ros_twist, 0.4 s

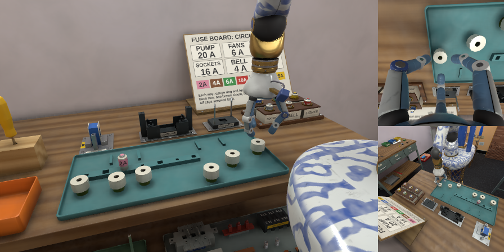R 421 73 81, -1 1 -100, 52 85 0, 48, tips 0 -32 147, 27 16 147, -27 16 147. Base. Camera -110 384 371, 88 -21 -43, -24 -97 -4

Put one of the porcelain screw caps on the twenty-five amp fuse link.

twist: {linear: {x: 0.000, y: -0.001, z: -0.014}, angular: {x: 0.00, y: 0.00, z: 0.00}}
gripper: {position: 0.047}
thumb: {thumb_x: 0.000, thumb_y: 0.000, thumb_z: 0.000}
index: {index_x: 0.000, index_y: 0.000, index_z: 0.000}
middle: {middle_x: 0.000, middle_y: 0.000, middle_z: 0.000}
cmd_vel: {linear: {x: 0.000, y: 0.000}, angular: {z: 0.000}}
